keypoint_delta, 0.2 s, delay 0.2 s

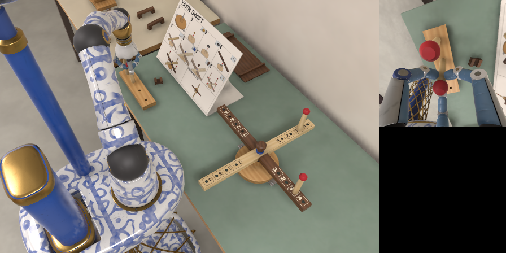R -268 1006 1027, 0 100 -1, 97 0 -24, 12, tips 0 -16 132, 10 5 133, -12 7 132. Base. Camera 1103, -2 81 59, 100 2 0

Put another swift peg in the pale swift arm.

R500493500511501497488501503t500504497i493496495m507496495 B500500500
